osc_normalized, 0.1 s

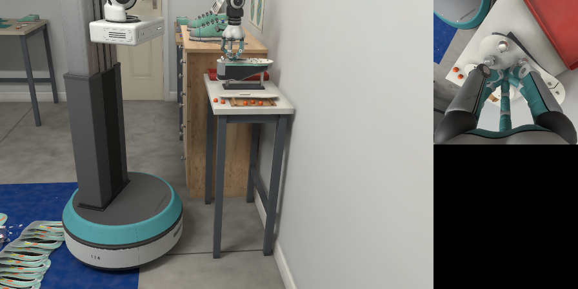R 495 236 970, 0 0 -100, 98 18 0, 8, tips 0 -11 143, 11 -6 144, 8 9 144, -8 9 144, -10 -4 143. Camera 830 -1531 1379, -20 88 -43, 97 23 3

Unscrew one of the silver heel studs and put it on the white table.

[0.000, 0.000, 0.000, 0.001, 0.000, 0.310, 0.88, 0.000, 0.000, 0.000, 0.000, 0.000, 0.000, 0.000, 0.000, 0.000, 0.000, 0.000, 0.000, 0.000, 0.000, 0.000]
